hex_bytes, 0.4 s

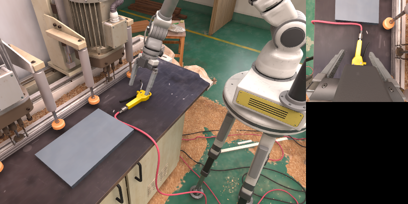R -57 599 782, -32 91 -27, -76 -7 65, 80. Camera 689, 0 66 75, 100 0 0

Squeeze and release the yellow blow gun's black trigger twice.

7599098618618778C0000
